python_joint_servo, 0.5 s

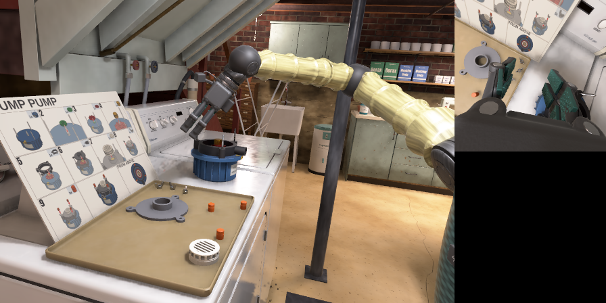R joints 146 70 47 119 86 65 44, 716 -401 186, 57 3 -82, 5 -100 0, 63. Torso joints 561. Camera 539 472 342, 8 -97 -24, -99 -10 7
arm.servo_j([2.544, 1.226, 0.817, 2.069, 1.504, 1.133, 0.760])
arm.gripper.move(0.063)
torso.move(0.561)

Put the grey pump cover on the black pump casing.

arm.servo_j([2.403, 1.008, 0.834, 2.106, 1.395, 1.028, 1.068])
